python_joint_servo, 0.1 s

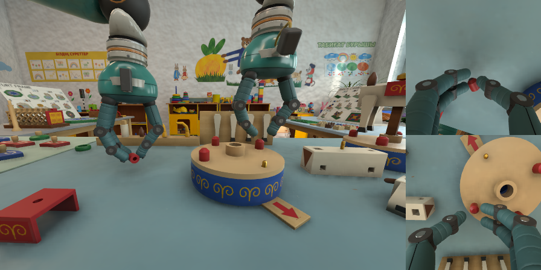R joints 128 58 -78 113 102 -88 -10, 453 -69 88, 0 0 -100, -8 100 0, 20, tips 0 -19 145, 12 18 147, -12 18 147. L joints 134 74 -97 127 -77 77 13, 416 166 47, -4 3 -100, 43 -90 -4, 9, tips 0 13 145, 12 -12 146, -12 -13 146. Torso joints 300. Base. Head 6 12. Camera 179 10 130, 97 11 -21, 11 -99 0
right.servo_j([2.232, 1.005, -1.370, 1.979, 1.782, -1.530, -0.181])
right.gripper.move(0.020)
right.move_thumb(0.000, -0.019, 0.145)
right.move_index(0.012, 0.018, 0.147)
right.move_middle(-0.012, 0.018, 0.147)
left.servo_j([2.339, 1.294, -1.689, 2.211, -1.348, 1.339, 0.227])
left.gripper.move(0.009)
left.move_thumb(0.000, 0.013, 0.145)
left.move_index(0.012, -0.012, 0.146)
left.move_middle(-0.012, -0.013, 0.146)
torso.move(0.300)
base.move(0.000, 0.000, 0.000)
head.move(0.111, 0.209)

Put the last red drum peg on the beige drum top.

right.move_thumb(0.000, -0.020, 0.145)
right.move_index(0.012, 0.019, 0.147)
left.servo_j([2.343, 1.294, -1.685, 2.209, -1.340, 1.345, 0.225])
left.gripper.move(0.006)
left.move_thumb(0.000, 0.012, 0.144)
left.move_middle(-0.012, -0.012, 0.146)
